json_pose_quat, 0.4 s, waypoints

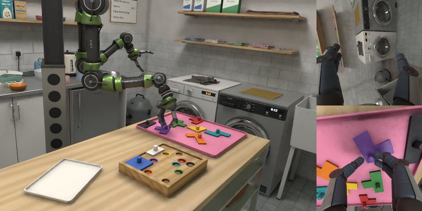R 433 -395 41, 0 0 -100, -52 86 0, 23, tips 0 -21 146, 12 19 147, -12 19 147. L 519 272 273, 88 16 -44, -44 -8 -90, 126, tips 0 75 145, 12 -74 147, -12 -74 147. Base. Camera -104 -1622 548, 35 89 -29, 94 -34 7
{"right": {"position": [0.433, -0.395, 0.041], "rotation": [0.002, 0.269, -0.963, 0.001], "gripper": 0.023, "thumb": [0.000, -0.021, 0.146], "index": [0.012, 0.019, 0.147], "middle": [-0.012, 0.019, 0.147]}, "left": {"position": [0.519, 0.272, 0.273], "rotation": [0.405, -0.652, 0.544, -0.339], "gripper": 0.126, "thumb": [0.000, 0.075, 0.145], "index": [0.012, -0.074, 0.147], "middle": [-0.012, -0.074, 0.147]}, "base": [0.000, 0.000, 0.000]}

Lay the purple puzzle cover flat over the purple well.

{"right": {"position": [0.433, -0.395, 0.033], "rotation": [-0.002, 0.269, -0.963, 0.001], "gripper": 0.007, "thumb": [0.000, -0.013, 0.146], "index": [0.012, 0.010, 0.147], "middle": [-0.012, 0.010, 0.147]}}
